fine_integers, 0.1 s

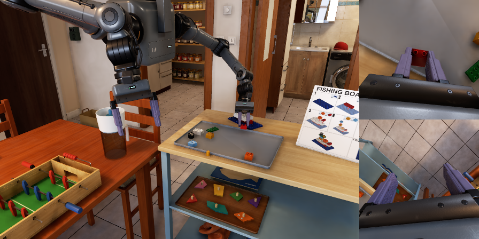R 343 -529 308, 28 -13 -95, -62 -78 -8, 94. L 444 202 50, 21 -65 -74, -95 -30 0, 31. Base. Camera 757 -1036 591, -45 81 -38, 87 48 -2
34259,-52857,30847,28978,-10360,4778,9400,44392,20212,5035,20834,-15275,8151,3082,0,0,0

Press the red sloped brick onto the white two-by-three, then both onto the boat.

34271,-52866,30854,28969,-10358,4780,9400,44091,20401,5635,22249,-13767,8703,31,-17,-3,-1
